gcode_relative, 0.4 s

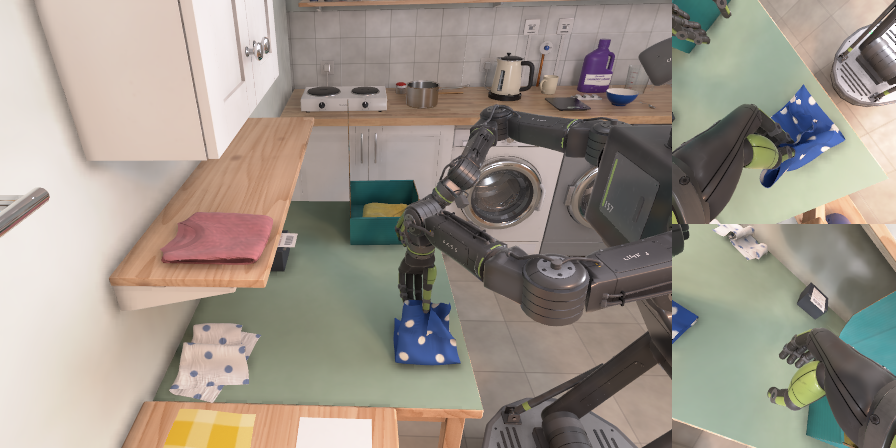R 495 -193 950, 1 1 -100, 100 -1 1, 46, tips 15 16 125, 21 78 125, 4 78 125, -13 78 122, -28 81 109. L 504 65 943, -1 54 -84, -1 84 54, 0, tips 17 -41 125, 22 -54 127, 5 -49 127, -12 -47 122, -27 -49 109. Base. Camera 648 851 1625, 6 -86 -51, -100 -5 -3

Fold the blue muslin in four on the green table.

T1 G91 G1 X0.0 Y0.0 Z0.0 A0.0 B0.0 C0.0 S46.5
T1 M100 (index) -0.3 3.3 -0.2
T1 M100 (middle) 0.0 -2.2 0.1
T2 G91 G1 X0.6 Y1.2 Z-1.1
